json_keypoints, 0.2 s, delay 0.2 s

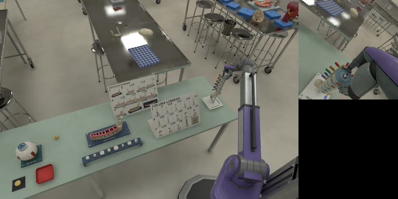R 432 -640 350, 2 9 -100, 86 -51 -3, 13, tips 16 22 122, 15 66 123, 7 33 73, -7 29 66, -17 31 58. Base. Camera 297 662 1390, 35 -54 -76, -82 -58 3
{"arm": {"points": [429.6, -651.0, 469.2, 417.7, -632.0, 350.2, 446.0, -648.7, 349.2], "thumb": [15.8, 21.6, 122.3], "index": [15.4, 66.0, 122.7], "middle": [6.5, 33.0, 72.6], "ring": [-7.5, 29.2, 65.9], "little": [-16.9, 31.2, 58.4]}, "base": [0.0, 0.0, 0.000]}

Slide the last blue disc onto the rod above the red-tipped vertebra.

{"arm": {"points": [429.4, -650.9, 468.0, 413.3, -629.3, 349.1, 450.0, -651.0, 347.9], "thumb": [15.7, 14.4, 122.3], "index": [15.4, 77.3, 122.9], "middle": [6.5, 34.0, 75.6], "ring": [-7.6, 29.1, 68.9], "little": [-17.4, 31.2, 59.9]}, "base": [-0.1, 0.0, 0.000]}
